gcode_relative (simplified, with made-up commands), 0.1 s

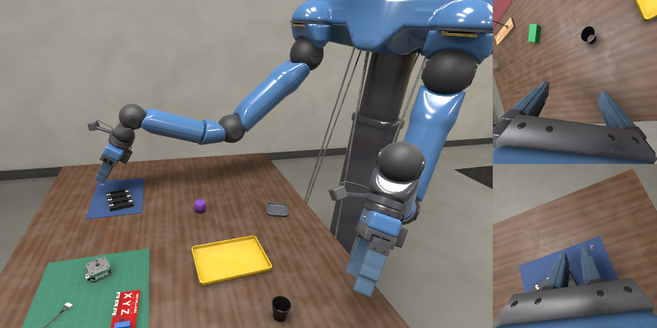R 712 -492 911, 39 -32 -87, -63 -77 0, 26. L 554 280 965, 49 8 -87, -76 -44 -48, 94. Base. Camera 994 402 1372, -65 -62 -43, -71 70 5

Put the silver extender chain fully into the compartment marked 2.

T1 G91 G1 X-1.2 Y-9.7 Z-6.4 A0.0 B0.0 C0.0 S16.2
